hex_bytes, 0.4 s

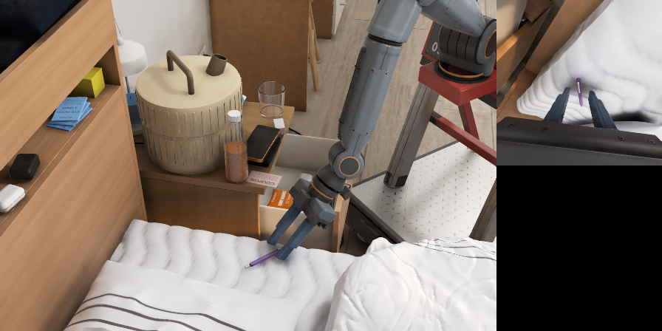R 38 1125 1117, -59 77 -25, 39 -1 -92, 45. Camera 1638, -2 62 79, 100 3 0

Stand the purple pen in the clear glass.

8117FD81C7FA7FD7F6F6A
